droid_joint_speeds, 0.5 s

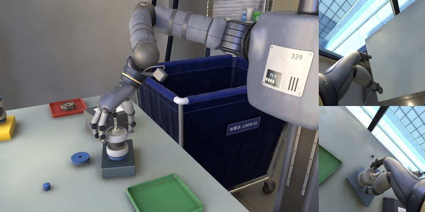R joints 109 52 -115 121 58 -64 78, 524 -190 111, 0 0 -100, 100 2 0, 68, tips 15 6 124, 24 88 126, 6 89 125, -10 41 58, -22 40 52. L joints 41 64 -6 122 67 -102 31, 466 363 229, 0 0 -100, -100 0 0, 96, tips 15 12 123, 21 -106 124, 4 -106 125, -13 -107 122, -28 -104 102. Torso joints 633. Base. Camera 764 430 465, -48 -79 -39, -85 52 -1

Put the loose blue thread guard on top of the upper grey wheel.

[0.05, 0.01, 0.04, 0.00, 0.08, -0.04, -0.05, 0.28, 0.000, 0.000, 0.000, 0.000, 0.000, 0.000, 0.000, 0.000, 0.000, 0.000, 0.002, 0.010, -0.001, 0.001, 0.009, 0.00, 0.00, 0.00, 0.00, 0.00, 0.00, 0.00, 0.00, 0.000, 0.000, 0.000, 0.000, 0.000, 0.000, 0.000, 0.000, 0.000, 0.000, 0.000, 0.000, 0.000, 0.000, 0.000, 0.000, 0.000, 0.000, 0.000]
